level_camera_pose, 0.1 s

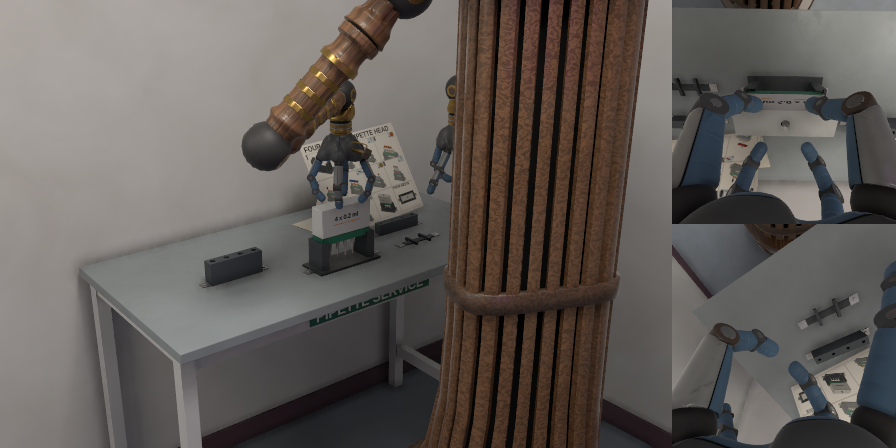R 349 740 2308, 0 100 0, -80 0 60, 26, tips 0 -23 163, 146 0 157, 0 23 163, -146 0 158. L 9 713 2115, 0 100 1, -12 1 -99, 87, tips 0 54 179, 54 0 179, 0 -53 179, -53 0 178. Base. Camera 909, 0 35 94, 100 1 0
R587685827500600500420500560026t500500500i500500500m500500500r500500500 L502678779500600501488501401087t500500500i500500500m500500500r500500500 B500500500

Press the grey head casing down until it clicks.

Rt500501500 L502676778500600500487500401087m499500500
